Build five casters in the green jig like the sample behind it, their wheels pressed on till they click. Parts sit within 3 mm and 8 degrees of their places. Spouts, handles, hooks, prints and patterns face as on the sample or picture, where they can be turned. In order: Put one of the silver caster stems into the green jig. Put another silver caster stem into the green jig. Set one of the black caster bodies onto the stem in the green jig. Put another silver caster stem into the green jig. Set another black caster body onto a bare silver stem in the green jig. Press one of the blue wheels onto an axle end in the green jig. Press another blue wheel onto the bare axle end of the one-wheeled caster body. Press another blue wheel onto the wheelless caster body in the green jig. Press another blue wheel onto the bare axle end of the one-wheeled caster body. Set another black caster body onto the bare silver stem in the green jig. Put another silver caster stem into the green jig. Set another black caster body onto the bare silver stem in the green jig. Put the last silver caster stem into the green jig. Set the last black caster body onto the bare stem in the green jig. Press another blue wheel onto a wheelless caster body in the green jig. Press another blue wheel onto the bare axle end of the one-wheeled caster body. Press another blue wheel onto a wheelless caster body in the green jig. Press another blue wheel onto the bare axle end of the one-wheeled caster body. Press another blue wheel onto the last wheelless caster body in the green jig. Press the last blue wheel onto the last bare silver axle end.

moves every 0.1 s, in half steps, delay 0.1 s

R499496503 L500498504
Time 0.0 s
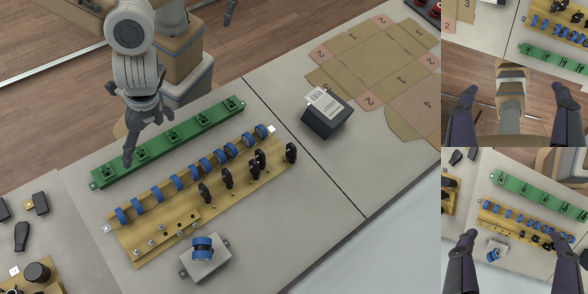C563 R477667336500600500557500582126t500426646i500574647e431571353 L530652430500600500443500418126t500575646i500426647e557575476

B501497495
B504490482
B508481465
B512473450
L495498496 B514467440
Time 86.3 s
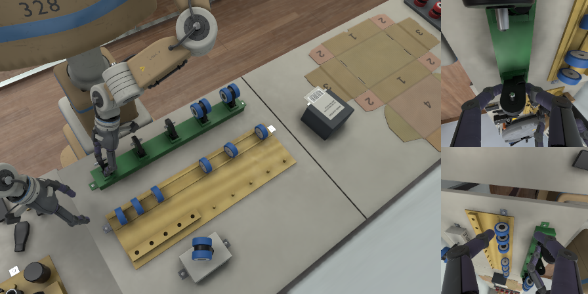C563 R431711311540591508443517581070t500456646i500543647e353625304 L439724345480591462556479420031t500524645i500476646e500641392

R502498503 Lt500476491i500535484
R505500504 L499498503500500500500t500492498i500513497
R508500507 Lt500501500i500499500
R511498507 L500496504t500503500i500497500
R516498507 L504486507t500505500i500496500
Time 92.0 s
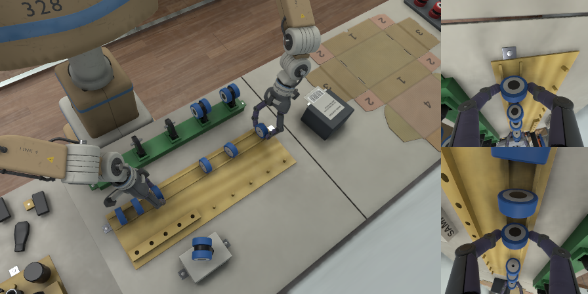C563 R476728327540591507444518581043t500470646i500530647e398640317 L555727382478591465556483419043t500529646i500469647e551628446

R510468541i500456478e518484503 L417450493
R515474558502500499500t500532486i500455477 L404456491t500468486i500546477
R519478568 L399458489500500500500
R519482572 L396458488
R513486574 L397458490
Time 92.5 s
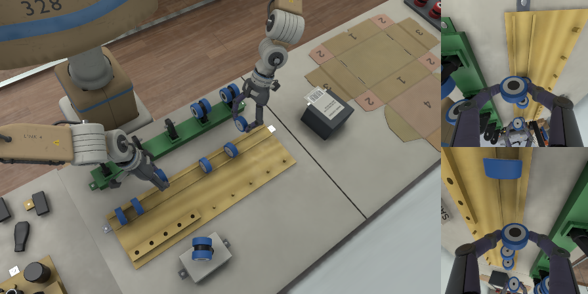C563 R480721340541591508444518581040t500472645i500529646e403638319 L532714379479591465557482419040t500527645i500471646e552623451

R506488578502498499500 L396458488
R498490580 L395460489502500499500
R489490576 L397468493
R479492572 L397490502e490514446
R475494568 L403516512
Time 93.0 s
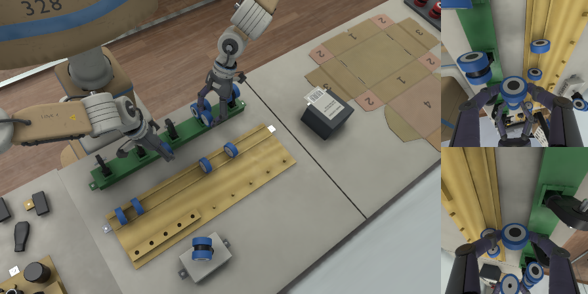C563 R481719358541591509444517581040t500472645i500529646e407640324 L508706377480592466557482420040t500527645i500471646e551624444

R473496557 L423544524
R476498546 L445558529
R481498532 L469550527
R488498519 L483530519
L491514508
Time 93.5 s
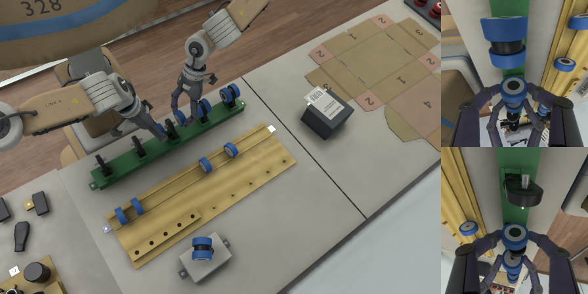C563 R476718372541591509444518581040t500472645i500529646e408644328 L491716382479592466557483419040t500527645i500471646e547634439

R495498503
hold
hold
R502496503 L496496498498502501500
R506496506 L492496493
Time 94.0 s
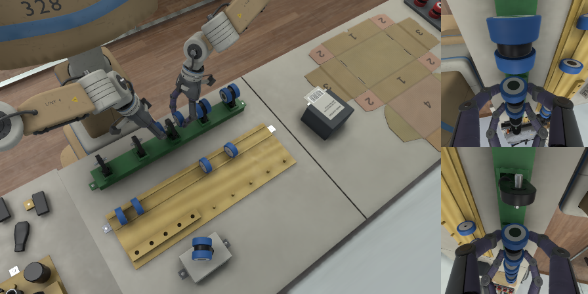C563 R475718373541591509444517581040t500472645i500529646e408645328 L490718383479592466556483419040t500527645i500471646e546636440

R508496507 L489496493
R509498508 L485498490
R513498511 L482498489
R512498514 L482498489
R514496513 L482496489
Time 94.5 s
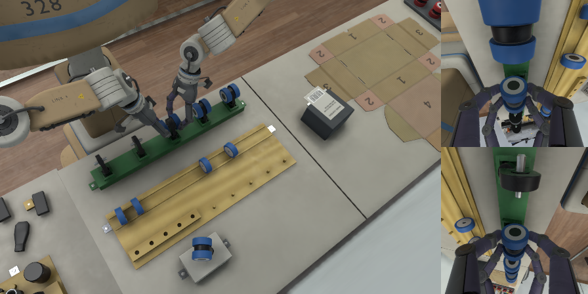C563 R479718375541591509444517581040t500472645i500529646e410644330 L487718381478591465556483419040t500527645i500471646e545637437

R513496511 L483496491
R514496513 L480496489
R515496514 L479496487
R515496514 L479496487
hold
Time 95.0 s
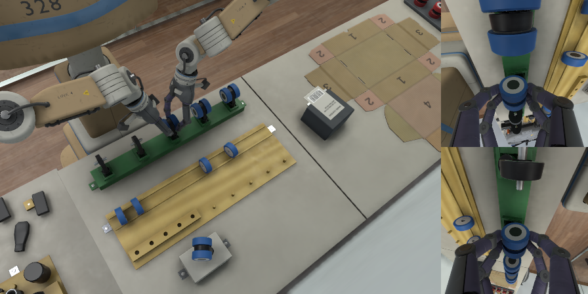C563 R480718375540591508443517581040t500473645i500529646e413644332 L486718380480592466556483419040t500527645i500470646e544637434

hold
R507494505507500500500 L491496492503502510500
R503494498515502505500 L500494493510502513500
R500492493517502509500 L506492494513500515500
R498492492515500510500 L507492496514500513500
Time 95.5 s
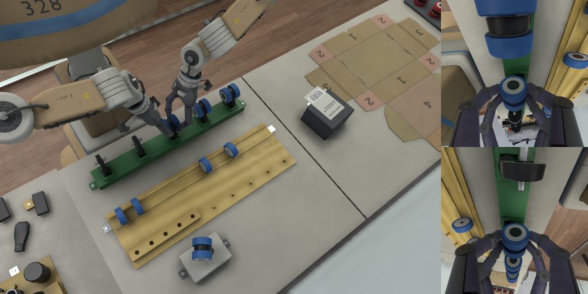C563 R480718375537592513444511582040t500473645i500529646e412643332 L487718379474592471556490418040t500527645i500470646e545636434

R497494495508500507500
R495496499504500502500 L501496502504500502500
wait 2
R496498500t500524491i500464485 L499496503t500476491i500537485
Rt500508498i500487497 L498496501500500500500t500492498i500513497
R497496499t500499500i500501500 Lt500501500i500499500
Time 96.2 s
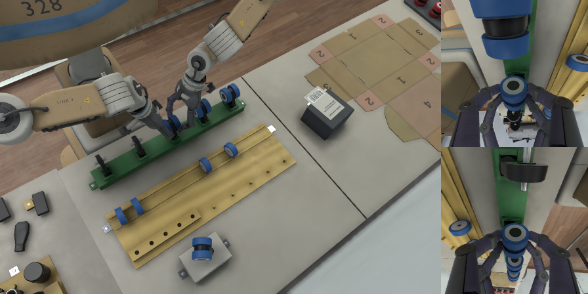C563 R480717374534592519443504582040t500472645i500529646e413642331 L488717379470592475556496417040t500527645i500470646e545634432

Rt500497500i500503500 Lt500503500i500497500
Rt500496500i500504500 Lt500505500i500496500
R497496502t500485500i500513500 L498496501t500515500i500487500
R497484502t500486501i500513500 L498488501
R495468499t500490501i500509500 L498476501i500491500
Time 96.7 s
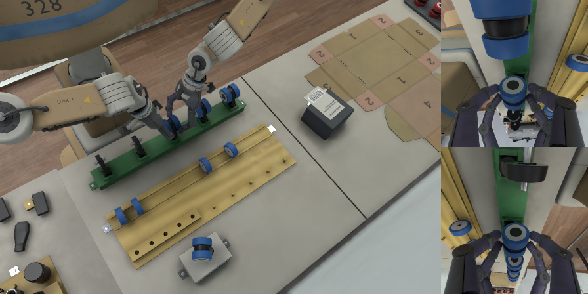C563 R480717374533592519443504582052t500466645i500535646e413642331 L488717379470592475556497417053t500534645i500465647e545634432

R489454481i500503500 L504458500t500503501i500498500
R481450460499502498500 L515450498
R474466432496502498500i500499500 L541462488498496497500
R469490411494500497500 L566482478494490494500e515474521
R468506401494500497500 L579498473494488494500e514480524
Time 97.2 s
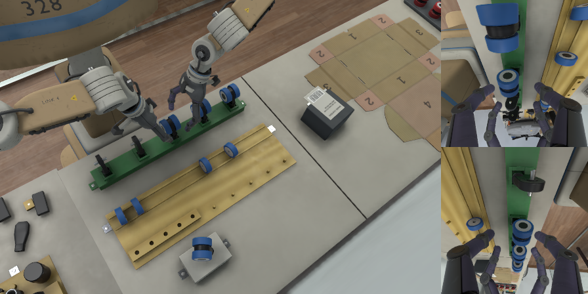C563 R477708366535592517444506583071t500456646i500544646e409638324 L492708378471592474557495418070t500544646i500457647e548628434

R467510399494500497500 L581508472494490494500
R468510401494500497500 L582512473494490494500
R469510402493500495500 L580512474493490492500
R468512401493500495500 L580514474493488492500
R468514405495500496500 L574516476493486492500
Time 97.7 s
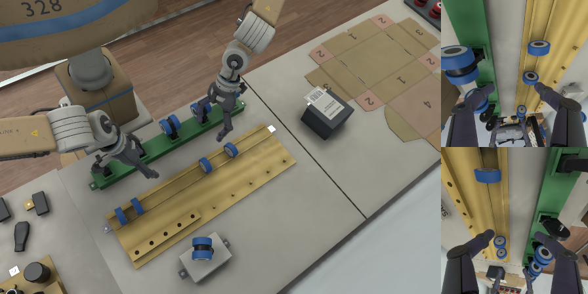C563 R470711339538592511444513582070t500456646i500543646e393636313 L515711370478592467564488424070t500544646i500457647e550626439

R469520411495502496500 L566520478494490494500
R475524424495502496500 L552524482495496496500
R482526453 L529524490
R491522480 L508518498
R495512496 L500508500
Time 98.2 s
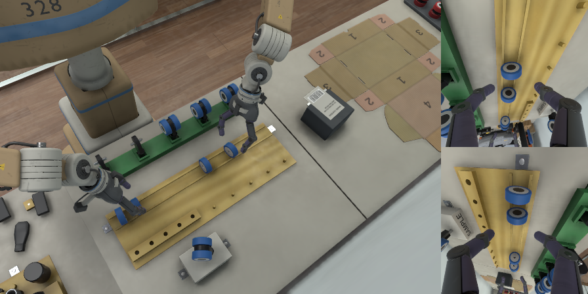C563 R463717318540591508445517582070t500456646i500543646e383636309 L530718365484591462568483429070t500544646i500457647e550628440

R498502501 L498500501
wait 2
R497498502
hold
R498498504
hold
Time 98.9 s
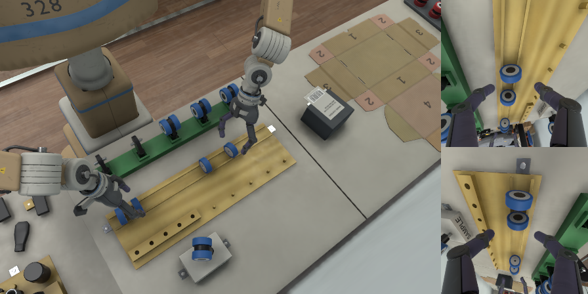C563 R463719318540591508445517582070t500456646i500543646e383637309 L530718365484591462569483429070t500544646i500457647e549628439

hold
hold
R499512498t500505500i500495500 L498514501t500495500i500505500
R499530498498500501500 L500530500
R499540498t500505500i500495500 L498540501i500505500
R500540500t500505500i500495500 L497540502t500495500i500505500
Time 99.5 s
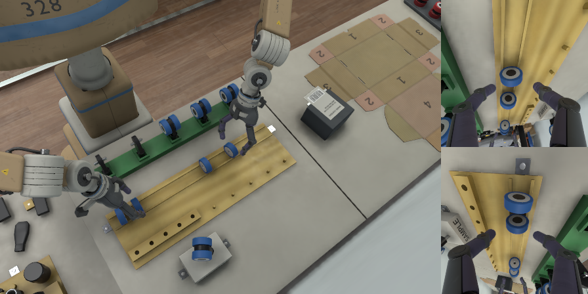C563 R463722318540591507445517582064t500459646i500540646e384638310 L531722364484591462569483429064t500540646i500460647e549630439

R497530502t500505500i500495500 L497530502t500495500i500505500
R497518502t500505500i500495500 L498518501t500495500i500505500
Rt500505500i500495500 L498506501t500494500i500505500
Rt500505500i500495500 Lt500494500i500505500
Rt500505500i500495500 Lt500494500i500505500
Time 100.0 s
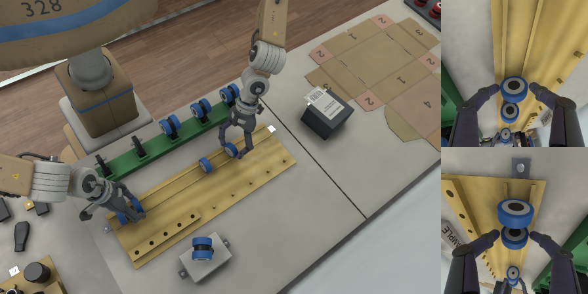C563 R463729318540591507445518582051t500466646i500534646e385642313 L530729365484591462569483429051t500533647i500466647e547634437

Rt500505500i500495500 L498494501t500494500i500505500
R498492501t500501500i500499500 L498484501t500494498i500509498
R497486502t500512496i500482495 L496470500t500482494i500527491
R497478506t500524491i500465486 L481450499t500471488i500543481
R495470515t500533486i500454477e498484492 L464434498500502500500t500468486i500546477
